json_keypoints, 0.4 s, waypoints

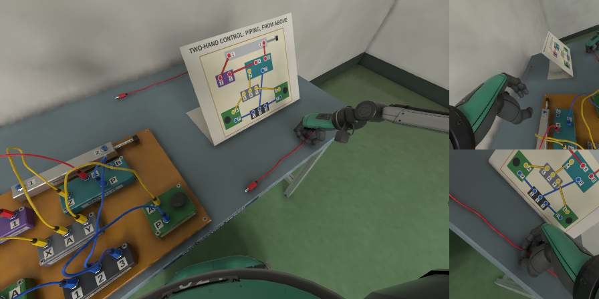R 467 -376 797, 0 -1 -100, 82 58 0, 0, tips 18 39 107, 19 52 108, 6 43 73, -10 40 65, -21 39 59. L 427 314 1134, 12 -29 -95, -82 51 -26, 31, tips 15 -24 124, 23 -70 125, 6 -70 125, -10 -40 66, -21 -39 60. Base. Head -11 49. Camera 117 -15 1315, 57 -13 -81, -20 -98 2
{"right": {"points": [466.7, -375.4, 916.7, 458.7, -381.8, 796.7, 475.0, -370.3, 796.7], "thumb": [17.6, 38.8, 107.1], "index": [19.0, 52.1, 108.2], "middle": [6.4, 43.4, 73.2], "ring": [-9.7, 40.3, 65.2], "little": [-21.3, 38.9, 59.3]}, "left": {"points": [412.2, 348.7, 1247.8, 405.9, 327.6, 1127.1, 447.5, 301.4, 1140.3], "thumb": [15.4, -24.2, 123.9], "index": [23.4, -69.9, 125.1], "middle": [6.0, -70.2, 125.4], "ring": [-9.5, -39.8, 66.3], "little": [-21.2, -39.2, 59.5]}, "base": [0.0, 0.0, 0.000], "head": [-0.199, 0.852]}

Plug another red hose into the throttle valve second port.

{"right": {"points": [466.6, -375.0, 948.7, 458.6, -381.5, 828.7, 474.9, -369.9, 828.7], "thumb": [18.5, 45.9, 102.4], "index": [20.9, 45.2, 103.5], "middle": [6.4, 43.4, 68.9], "ring": [-9.7, 40.3, 60.8], "little": [-20.3, 40.0, 55.0]}, "left": {"points": [412.3, 348.6, 1248.0, 406.1, 327.3, 1127.4, 447.4, 301.2, 1140.5], "thumb": [15.5, -24.1, 123.9], "index": [23.2, -69.3, 125.2], "middle": [5.9, -70.2, 125.3], "ring": [-9.6, -40.3, 65.8], "little": [-21.5, -39.8, 59.0]}, "base": [0.1, -0.2, 0.000]}
